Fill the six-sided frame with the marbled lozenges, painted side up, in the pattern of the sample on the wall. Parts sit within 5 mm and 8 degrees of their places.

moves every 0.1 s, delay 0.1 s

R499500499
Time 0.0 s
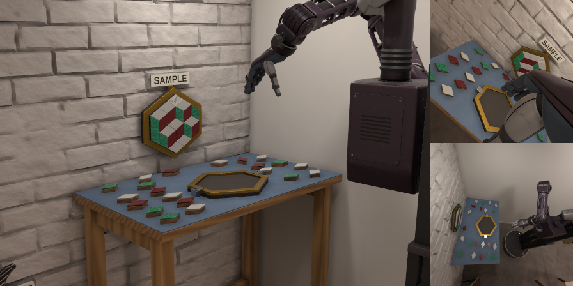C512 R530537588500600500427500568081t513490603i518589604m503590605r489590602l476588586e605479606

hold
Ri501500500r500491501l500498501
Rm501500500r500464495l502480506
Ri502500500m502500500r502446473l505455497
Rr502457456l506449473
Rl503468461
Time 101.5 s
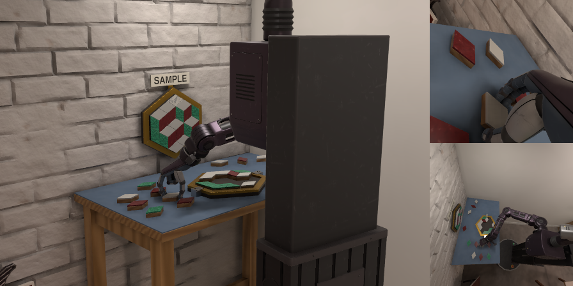C512 R468617623499600501407499536036t512514605i520563605m505563605r492534555l482533550e552554630

Rt500505500i500495500m500495500
Rt500502500i500499500m500499500
R499494499500499500500t501507498i499498499m500498499r500500499l500500499
R499484499500499501500r500500497l500500498
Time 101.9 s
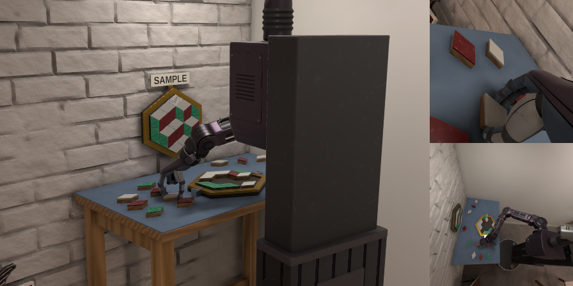C512 R468617623499600500407499536033t512514605i520560606m505560606r492534555l482533550e552554630

R504475504501499503500t501508499i499496499m500496499
R512470513501499504500l501500498
R522475524501498504500r500500498l501501498
R531487534501498504500t500507499e538481507
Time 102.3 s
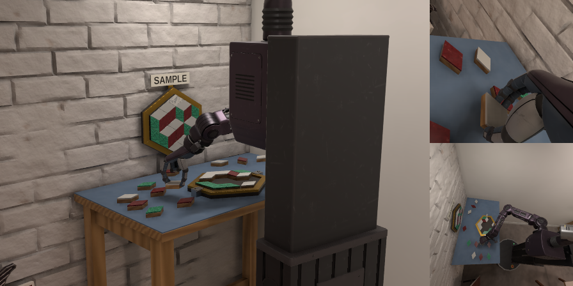C512 R470607627495600501406495534032t513515605i520560605m505560605r492534552l482533547e557549633

R535497540502498504500
R536500543502498504500i500496500r500501499l500501499
R533502538501498503500
R527505531501498504500
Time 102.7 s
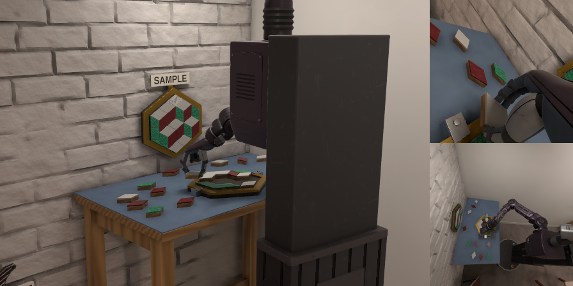C512 R485605644489599503406489531032t513515605i520560605m506560605r492534551l482534546e573542635

R517506519
R507504508501499501500
R501501501501500500500
hold
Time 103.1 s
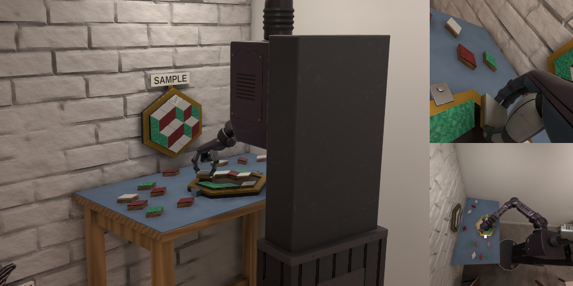C512 R491607651486599504405486529032t512515605i520560606m506560605r492535550l482534546e580540634

hold
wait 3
R500499498
hold
hold
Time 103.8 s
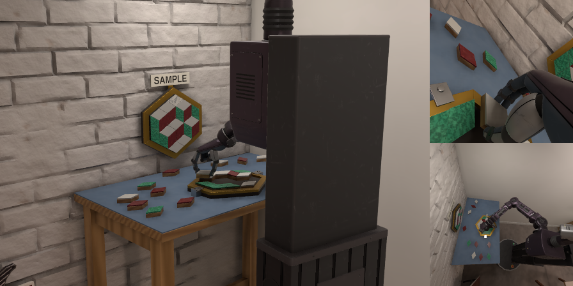C512 R491607651486599504406486530032t512515605i520560606m506560605r492535550l482534546e580540634

hold
R499510499
R498519499500501500500
R499517499
R500509499
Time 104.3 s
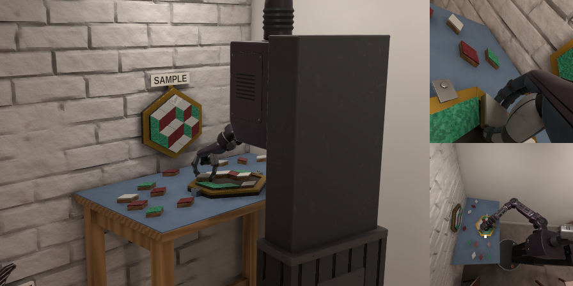C512 R491611651486599504406486530032t512515605i520560606m506560605r492535550l482534546e579543634

R500503499
hold
hold
Rt500505499i500497499m500497499r500500499
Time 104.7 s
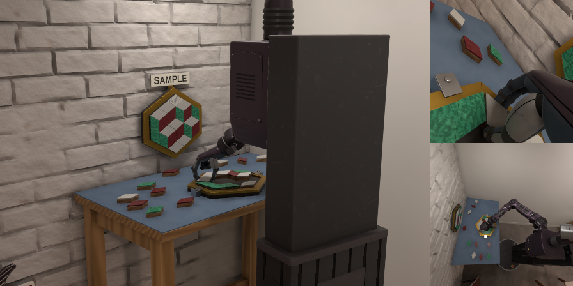C512 R491614651486599504406486530032t512515605i520560606m506560605r492535550l482534546e578545633

Rt500502500i500499500m500499500
Rt500499500i500501500m500501500r500500501
Rt500497500i500504500m500504500r500500501
Rt500495500i500505500m500505500
Rt500492500i500509500m500509500r500500502l500499502
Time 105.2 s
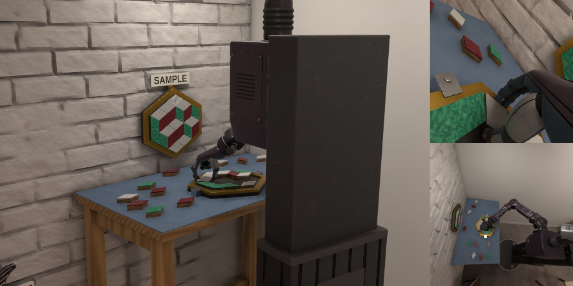C512 R491614651486599504406486530037t512513605i520562606m506563605r492535551l482534546e578544633

Rt500496500m500506500
Ri500504500l500499503
R499499499t500501500r500500502l500499502
R496499500l500499502
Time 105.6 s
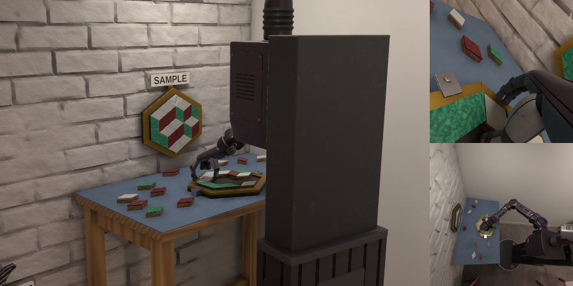C512 R491614651486599504406486530049t512508605i520570606m506569605r492534553l482533548e578545633

R493500500l500500501
R492500500r500500501l500500501
R495499499
R500498498r500500501
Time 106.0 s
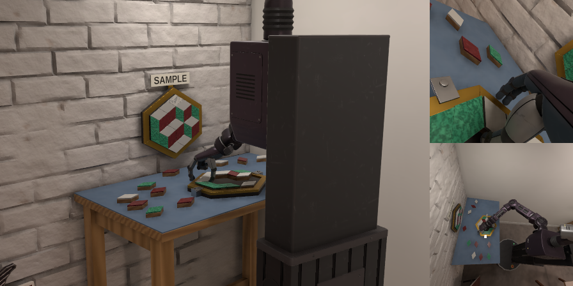C512 R488614651486599504406486530048t512509605i520570606m506569605r492534554l482533550e576545634

R504495497r500499501
R504484498500499499500
R501473497500499498500e504478505
R497477488500498497500
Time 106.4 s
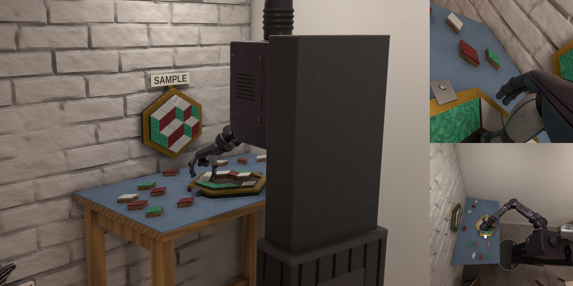C512 R490609651487599504406486530048t512509605i520570606m506569605r492534555l482533550e578543634

R493489477500497497500
R489497465499497496500
R487499456499497496500
R486500452499497496500
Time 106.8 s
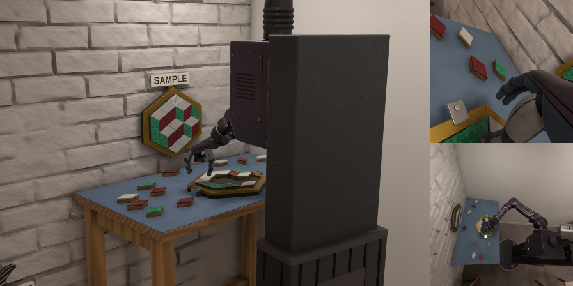C512 R487605640492600503404491526048t512509605i520570606m506569605r492533555l482533550e576540635

R486500451499497497500
R486500451499497497500e477510499
R486502453499497496500
R487513460499497496500
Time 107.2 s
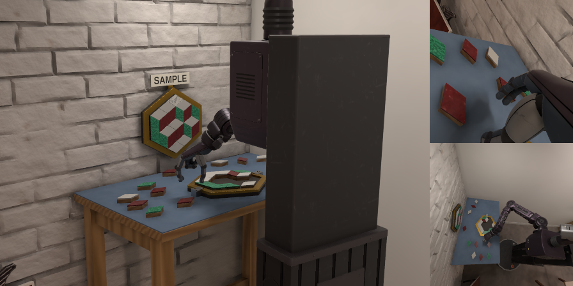C512 R481605621496600502403496522048t512509605i520570606m506569605r492533555l482533550e569545634

R491523470499498497500
R496519483499498498500
R499508494
R500501499500500500500
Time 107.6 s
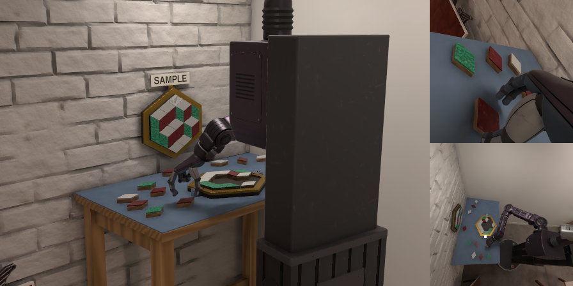C512 R478612610500600500402500519048t512509605i520570606m506569605r492533555l482533550e561551632

hold
hold
R499509499t500505500i500496500m500495500
R499518499
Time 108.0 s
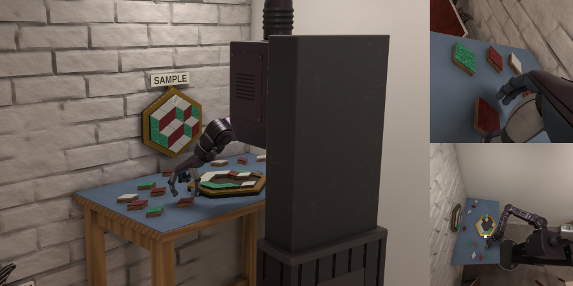C512 R478612610500600500402500520048t512509605i520570606m506569605r492533555l482533550e561551632

R499515499t500505500i500495500m500495500
Rt500504500i500494500m500495500
Rt500504500i500494500m500495500
Rt500504500i500494500m500495500
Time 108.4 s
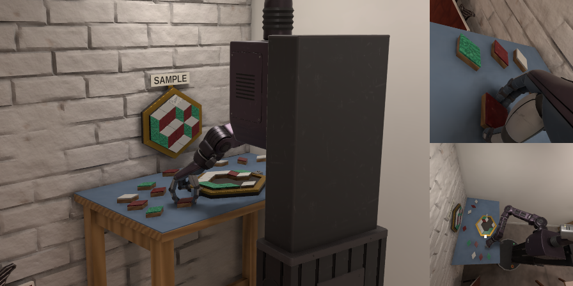C512 R478617610500600500402500520035t512515605i520563606m506562605r492533555l482533550e561554631

Rt500499500i500493500m500494500
R500498499t500503499i499497499m500498499
R500489499500497500500t501508499m499498499r500500498l501500498
R501479500500494499500
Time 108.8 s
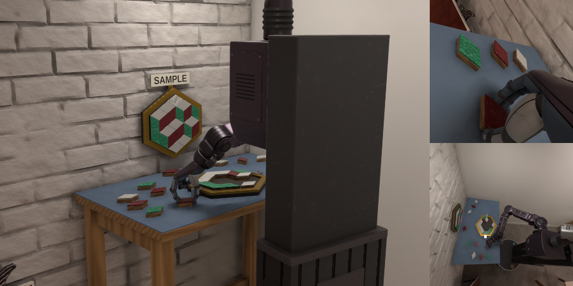C512 R478616610500600500402500519033t512513605i520559606m506559605r492533555l482533550e561554631

R507472507500490498500t501509499i500497499m500498499r500500497e506469512
R515471516501486498500m500497499l500500498e514461513
R525480525501484498500e526460511
R533493532500484497500t500507499r500500498l500500498
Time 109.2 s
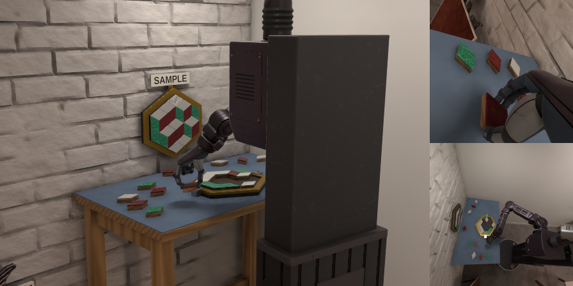C512 R482606615502600502400502503032t513516605i520560605m505560605r492533552l482533547e564543635

R536499535500485497500
R535499535501485498500
R535499536501484498500
R536500536501484497500r499501499l500501499
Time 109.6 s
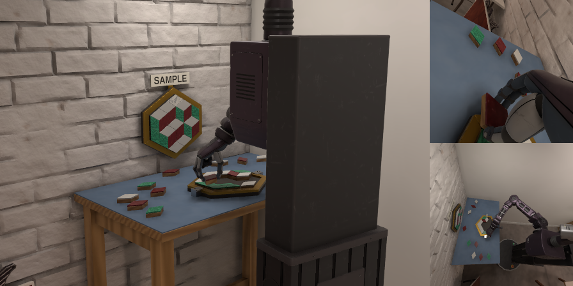C512 R497605630505600503402505482032t512516605i520560605m505560605r492533551l482533546e575530637

R536500535501484497500
R535500533500484498500
R535499534500484498500
R535499534501484497500
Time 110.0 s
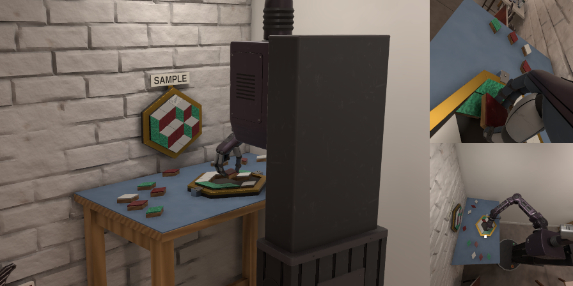C512 R513605645507600505408508461032t512516605i520560605m505560605r491534550l482534545e585530635

R536499535502484497500e505502498
R535500534501484498500e499502500
R529504528501484498500
R521507520501485497500
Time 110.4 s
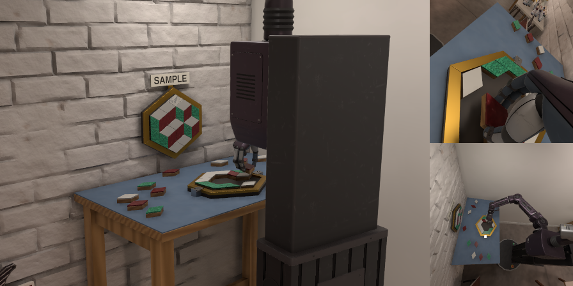C512 R527605660509599507420511441032t512516605i520560605m505560605r491534550l482534545e587532634

R511506511501490498500
hold
hold
hold
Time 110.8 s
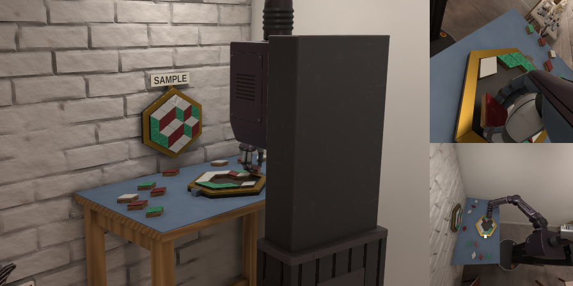C512 R532607664509599509427513432032t512516605i520560605m505560605r491534550l482534545e584534634

hold
R500506499502499499500
R500512499503498499500
R500513498
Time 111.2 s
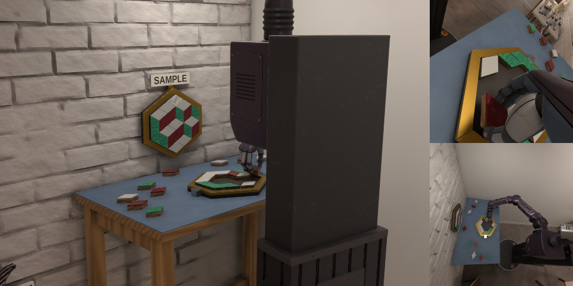C512 R532609664510599511428515432032t512516605i520560605m505560605r491534550l482534545e584534634

R500511498
R500508499
R500505499
R500502499
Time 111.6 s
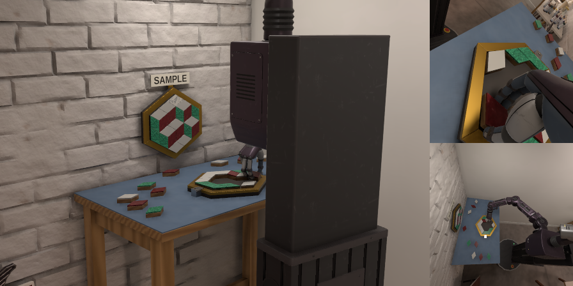C512 R532613664510599512429515432032t512516605i520560605m505560605r491534550l482534545e583537634

R500500499
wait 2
Rt500504500i500498500m500498500
Rt500501500i500500501m500499500
Rt500498500i500502500m500502500
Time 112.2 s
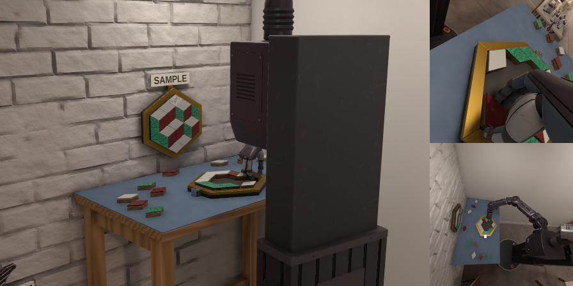C512 R532614664510599512429515432033t512515605i520560605m505560605r491534550l482534545e582537634

Rt500496500i500504500m500505500
Rt500492500i500509500m500510500r500500501l500500501
Rt500495500i500508500m500508500r500499502l500499503
Rr500499503
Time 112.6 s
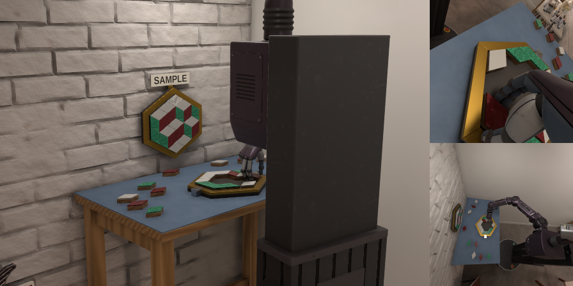C512 R532614664510599512429515432045t512510605i520567606m505567605r491534550l482534545e582537634

Rm500501500l501499503
R501499501t501500500r500500502
R505499504
R506499505r500500501l500500501
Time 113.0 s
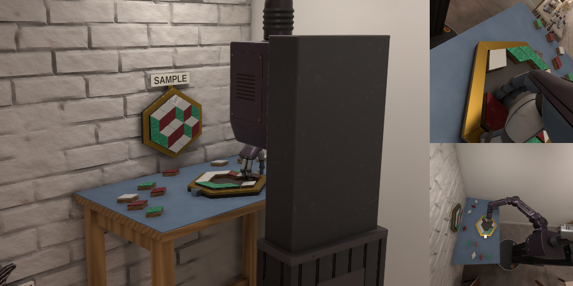C512 R532614665510599512429515432049t512508605i520570606m505570605r492533554l482532549e582537634

R505499504t500501500r500500501
R501499501
R497498497r500501501
R495490495500501500500
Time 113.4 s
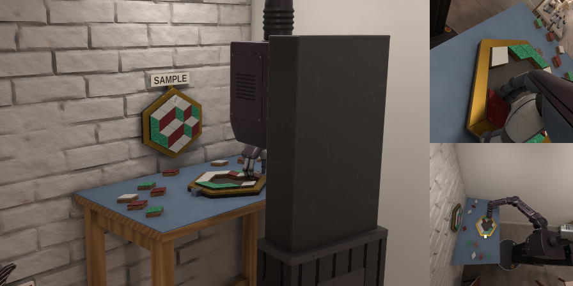C512 R534614666510599512429515432049t513509605i520570606m505570605r492533555l482532550e582538634

R497477497500503501500e509485500
R495473494500506501500
R487483485499509502500
R477494475499511502500
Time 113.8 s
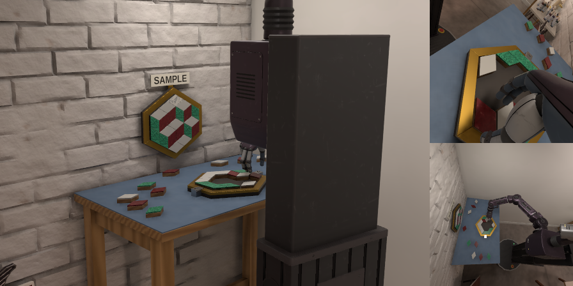C512 R532606664510599511425515436048t513509605i520570606m505570605r492534555l482532550e585533634

R467498467499512502500
R462499462499512502500e497494502
R460499459499511502500
R460499459499511502500
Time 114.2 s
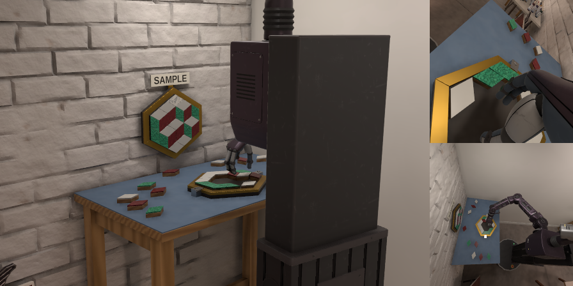C512 R518605651509599508415512449048t513509605i520570606m505570605r492534555l482532550e586531634

R460499459499512502500
R460499459499512503500
R461500459498512503500e471492506
R460500459498512502500e466495505
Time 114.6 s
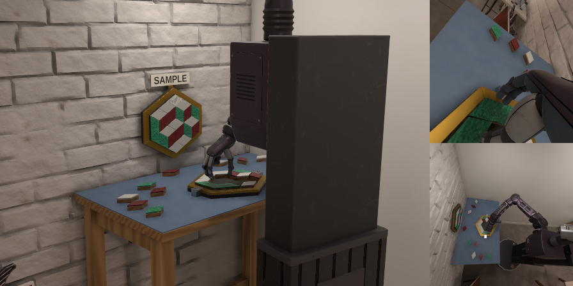C512 R502605634507600506407508464048t513509605i520570606m505570605r492534555l482532550e579529636

R461499460499512502500e466503503
R460499459499512502500
R461500460499512502500
R461500460499512502500
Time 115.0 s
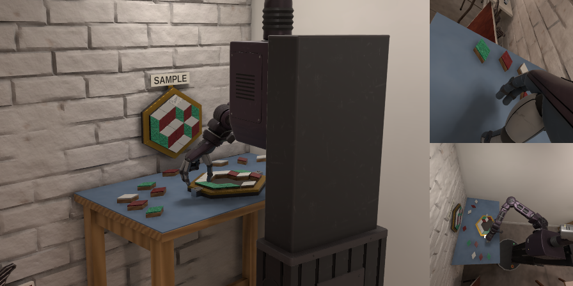C512 R485605617505600503402506479048t513509605i520570606m505570605r492534555l482532550e565530638

R460500460499512503500
R460499460499512503500
R461499460499512502500e458524485
R464507463499512502500e459526481
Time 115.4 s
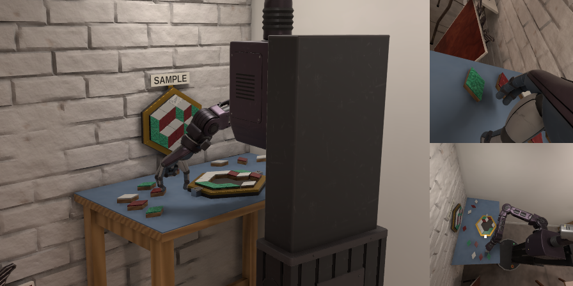C512 R469605601502600501400502496048t513509605i520570606m505570605r492534555l482532550e550541634

R471520471500511502500e469530479
R481523480500509502500e481527482
R492513491
R499504497
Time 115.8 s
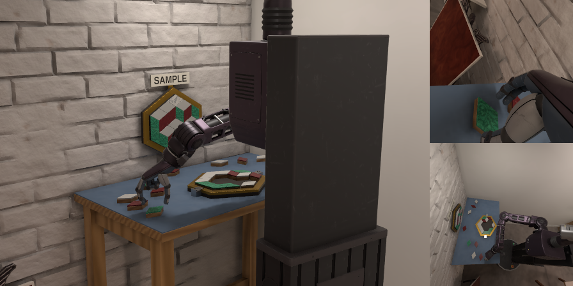C512 R458612590500600500401500510048t513509605i520570606m505570605r492534555l482532550e536552627

hold
hold
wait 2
R500500500
hold
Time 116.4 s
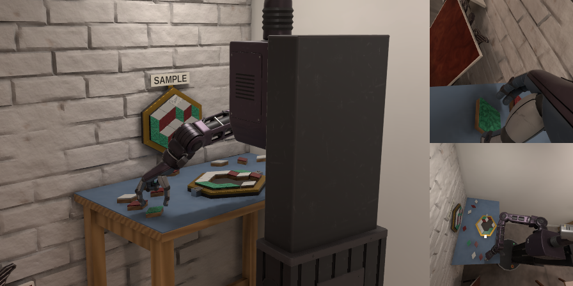C512 R458612590500600500401500510048t513509605i520570606m505570605r492534555l482532550e536553626

hold
hold
R500509499t500504500i500495500m500495500
R499517499500501500500
R500514499t500504500i500495500m500495500
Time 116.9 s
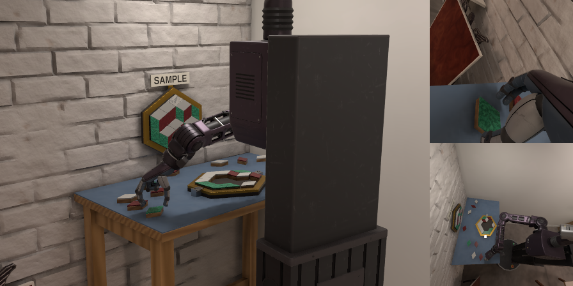C512 R458613591500600500401500510047t513510605i520569606m505569605r492534555l482532550e536554626

Rt500504500i500495500m500495500
Rt500504500i500494500m500495500
R499500499t500504500i500494500m500495500
Rt500505500i500494500m500494500
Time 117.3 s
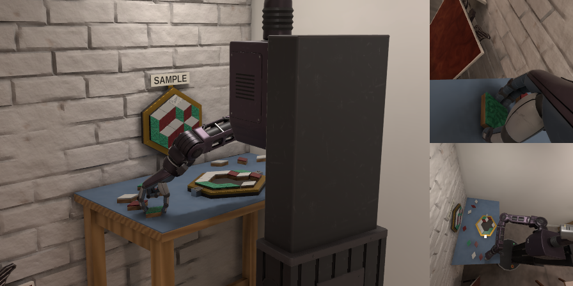C512 R458617591500600500401500511035t513515605i520562606m505562606r492534555l482532550e536556625

R500498499t500502499i500498499m500499499
R500489499500503501500t500507499i499497499m500498499r500500499
R501479501501508501500t501508498i499498499r500500497l501500498
R506472509502513502500i499497500
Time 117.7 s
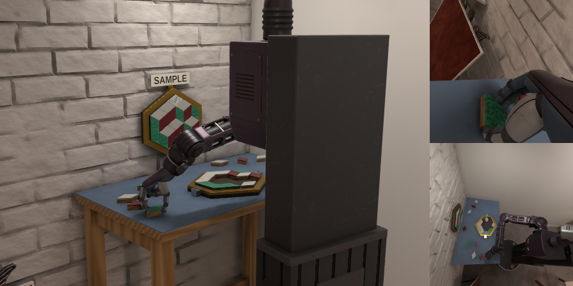C512 R458615591499600500401499512033t513515605i520560605m505560605r492534555l482532550e537556625

R513472518503516502500t501507499m500497499e513490510
R522481529503517503500r500500498l500500498e523492512
R527492537502518503500
R530499541502518502500
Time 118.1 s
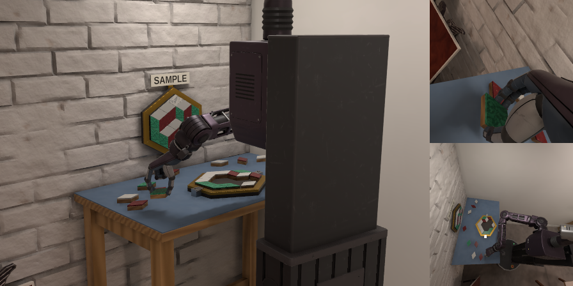C512 R463605598497600504406496533032t513516604i520560606m505560605r492534552l482533547e542553628

R530500542503518502500t500507499i500496499r500501498l500501499
R529501541503518502500e534498505
R529501540503518503500e532497504
R529500541503518503500
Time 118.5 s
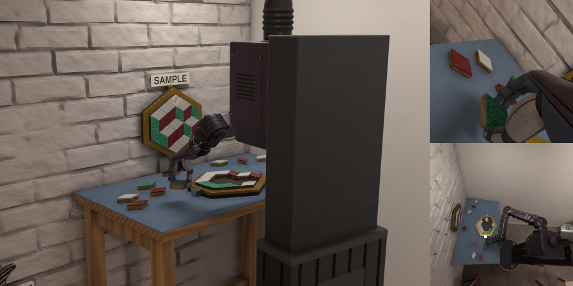C512 R476605616494600508418491556032t513516604i520560606m505560605r492535550l482533546e557553631

R529500541503518502500
R529500541502518502500
R529500541502518502500e526495499
R529499541503518502500e523494499
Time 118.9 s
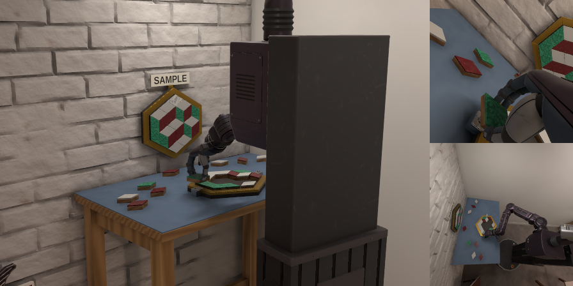C512 R488605634493599513435486575032t513516604i520560605m505560605r492535550l482534546e570552632

R529499542503518503500e522494499
R529500541503518503500e520496498
R528500539503518502500e516496498
R524503533503518502500
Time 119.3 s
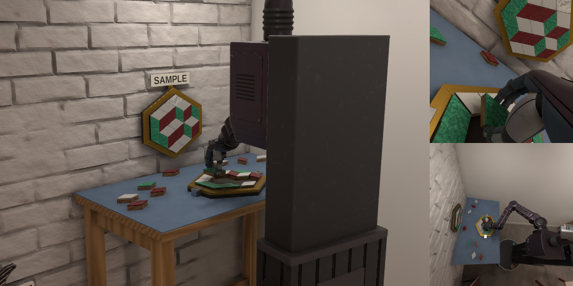C512 R500605651493598518457481588032t513516604i520560605m505560605r492535550l482534546e579550631

R517506524503517502500
R509505513502511501500
hold
hold
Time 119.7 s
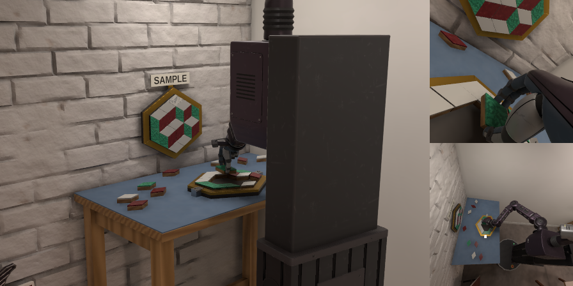C512 R508607663495597522478477595032t513516604i520560605m505560605r492535550l482534546e581551630

hold
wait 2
R499499498
hold
R499499499
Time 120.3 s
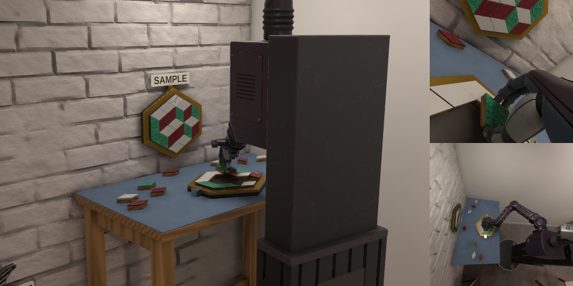C512 R508607662495597523478477595032t513516604i520560605m505560605r492535550l482534546e581551630

hold
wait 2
R500509499500500501500
R501518499
R501517501
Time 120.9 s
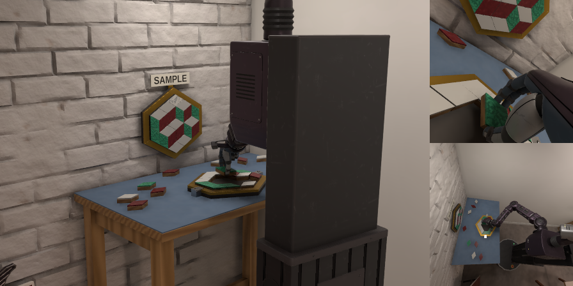C512 R508609663495597522479477595032t513516604i520560605m505560605r492535550l482534546e581551630

R501509502
R500503501
hold
hold
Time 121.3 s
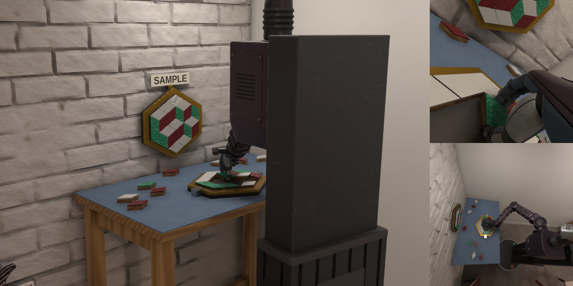C512 R509613663494597523479477595032t513516604i520560605m505560605r492535550l482534546e581554629

hold
Rt501503500i500498500m500499500
Rt500501500i500501500m500500501
Rt500498500i500502500m500502500
Rt500496500i500505500m500504500
Rt500493500i500510500m500510500r500500501l500500501
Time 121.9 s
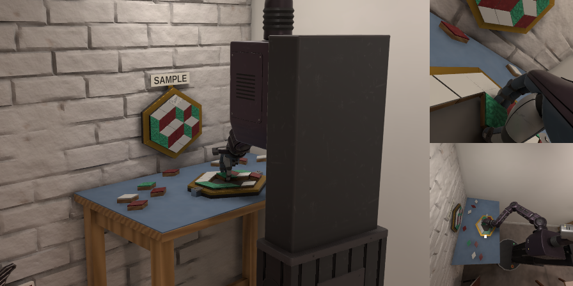C512 R509613663494597523479477595034t513514605i520560605m505561606r492535550l482534546e581554629

Ri500512500m500509500r500500503
Rt500498500i500513500m500509500
Ri500504500r500500503l500500501
R498499500i500499500m500501500l500500501
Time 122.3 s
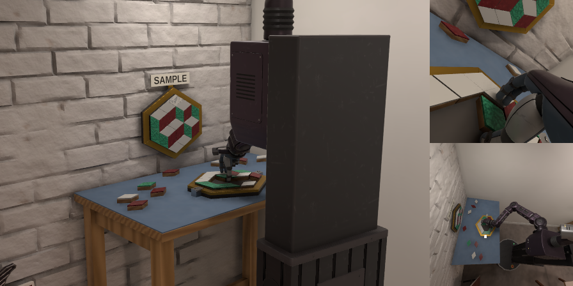C512 R509613663494597523479477595050t513508605i520571605m505570605r492535552l482534546e581554629

R497499500i500497500m500498500r500500502l500500501
R496499502l500500501
R497500504l500500501
R498500506r500499501l500500501
